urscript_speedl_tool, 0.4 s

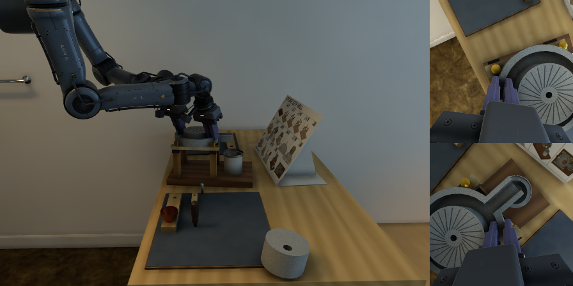R -9 346 1114, 22 92 31, 81 0 -58, 13. L -137 345 1205, 22 92 32, 82 1 -57, 11. Base. Camera 528, 0 32 95, 100 1 0

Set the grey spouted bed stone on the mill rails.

speedl(in_tool([-0.002, 0.000, 0.010, 0.00, 0.00, 0.00]), a=5) # right
rq_move(194) # right
speedl(in_tool([-0.002, 0.000, 0.008, 0.00, 0.00, 0.01]), a=5) # left
rq_move(193) # left
set_base([0.000, 0.000, 0.000])
